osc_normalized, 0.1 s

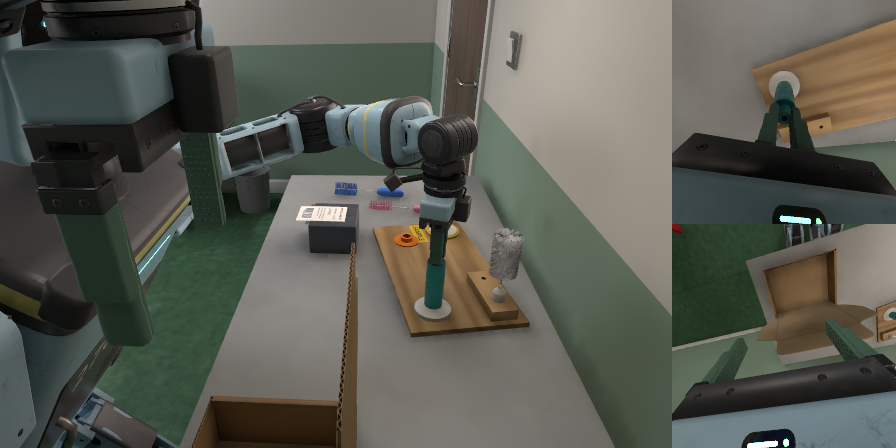R 352 -250 434, 0 0 -100, 0 100 0, 110. L 577 244 138, 0 0 -100, 34 94 0, 16. Base. Camera 470 -476 576, -9 88 -47, 100 9 -2

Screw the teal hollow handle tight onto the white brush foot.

[0.000, 0.000, 0.000, 0.000, 0.000, 0.000, -1.00, -0.002, 0.001, -0.010, -0.006, -0.004, -0.339, 1.00, 0.000, 0.000, 0.000]
